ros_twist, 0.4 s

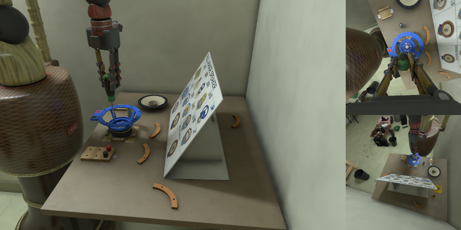R 376 28 209, -1 1 -100, 100 -8 -1, 31. Camera 828 -681 539, -26 83 -49, 95 30 -1

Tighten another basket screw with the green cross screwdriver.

twist: {linear: {x: 0.001, y: 0.000, z: 0.027}, angular: {x: 0.00, y: -0.02, z: 0.35}}
gripper: {position: 0.022}
